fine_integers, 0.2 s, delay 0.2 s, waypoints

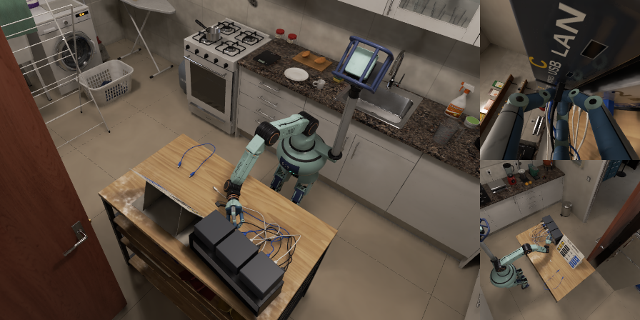R 734 102 145, 72 70 3, -10 15 -98, 4, tips 0 -15 146, 7 5 145, -3 6 142. Base. Camera 1481 641 1574, -56 -41 -72, -64 77 6
73403,10211,14483,-13781,7301,-4956,417,0,-1525,14586,658,467,14530,-260,642,14207,0,0,0

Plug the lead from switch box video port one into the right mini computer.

73535,10079,14469,-13783,7364,-4962,917,0,-1892,14602,949,639,14558,-551,780,14237,11,-43,0
